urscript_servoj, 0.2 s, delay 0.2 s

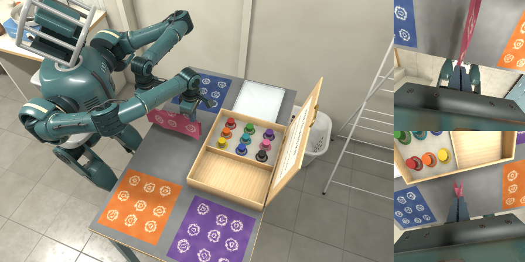R joints 113 -3 -106 67 -62 84 -115, 478 70 194, 0 0 -100, 0 -100 0, 2. L joints 108 30 -87 127 -69 91 -83, 293 70 196, -1 1 -100, 0 -100 -1, 2. Torso joints 352. Base. Camera 822 -603 1091, -27 55 -79, 92 38 -5
servoj([1.9723, -0.0524, -1.8550, 1.1639, -1.0780, 1.4729, -2.0095]) # right
rq_move(251) # right
servoj([1.8925, 0.5299, -1.5188, 2.2150, -1.2090, 1.5799, -1.4525]) # left
rq_move(251) # left
set_torso([0.352])
set_base([0.000, 0.000, 0.0000])

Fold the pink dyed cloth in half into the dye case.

servoj([1.9862, -0.0536, -1.8425, 1.1503, -1.0698, 1.4960, -2.0164]) # right
rq_move(248) # right
servoj([1.9071, 0.5286, -1.4995, 2.2017, -1.1825, 1.5977, -1.4574]) # left
rq_move(248) # left
